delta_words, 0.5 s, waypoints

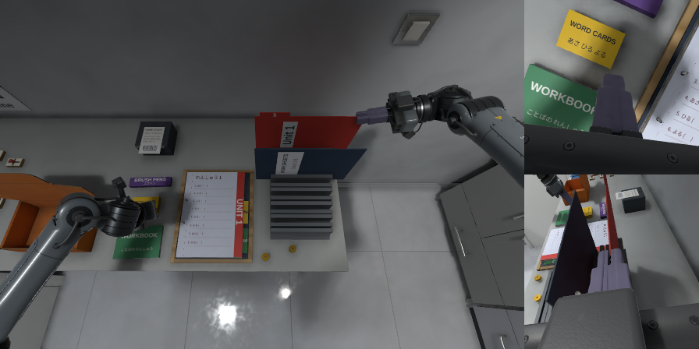R 264 539 408, -97 26 0, 0 -1 100, 1. L -353 739 211, -16 92 35, 96 7 26, 0. Base. Head 0 66. Camera 844, 0 91 41, 100 0 0

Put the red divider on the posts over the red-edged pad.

R left 10 up 99 near 2 tipnear 1 cw 1 tipleft 2 close 1 L open 1 B500500500
